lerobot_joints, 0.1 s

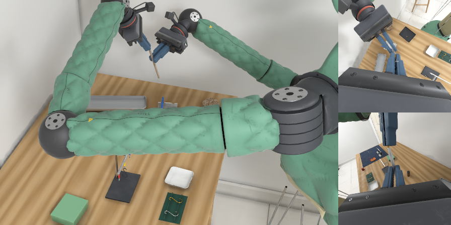R joints 40 14 -34 97 -87 76 -51, 754 118 1129, -18 93 -33, 98 19 1, 7. L joints 73 49 -66 106 104 -82 -75, 751 154 1191, -9 -51 -86, -78 57 -25, 3. Torso joints 809. Camera -389 1003 2053, 60 -50 -63, -63 -78 3
{"right_j1.pos": 39.6, "right_j2.pos": 13.9, "right_j3.pos": -33.6, "right_j4.pos": 97.2, "right_j5.pos": -86.6, "right_j6.pos": 76.1, "right_j7.pos": -50.6, "right_grip.pos": 6, "left_j1.pos": 73.1, "left_j2.pos": 48.7, "left_j3.pos": -65.6, "left_j4.pos": 105.9, "left_j5.pos": 103.9, "left_j6.pos": -82.0, "left_j7.pos": -74.5, "left_grip.pos": 3, "t1.pos": 809.3}

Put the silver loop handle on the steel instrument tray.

{"right_j1.pos": 39.7, "right_j2.pos": 13.9, "right_j3.pos": -33.6, "right_j4.pos": 97.3, "right_j5.pos": -86.6, "right_j6.pos": 76.2, "right_j7.pos": -50.6, "right_grip.pos": 0, "left_j1.pos": 74.5, "left_j2.pos": 45.7, "left_j3.pos": -66.1, "left_j4.pos": 103.4, "left_j5.pos": 103.5, "left_j6.pos": -89.6, "left_j7.pos": -101.3, "left_grip.pos": 4, "t1.pos": 809.7}
